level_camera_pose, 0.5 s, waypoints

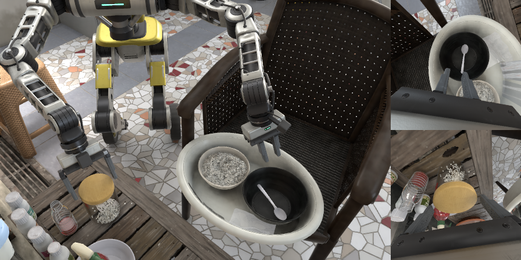R -292 742 515, 26 90 -35, 80 0 60, 110. L 216 684 579, 32 92 -21, -90 23 -36, 28. Camera 1311, 0 71 70, 100 0 0
R427685379526590465580500560110 L554671395532592479410523464028

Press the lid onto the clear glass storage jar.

R422670385526590465580500560110
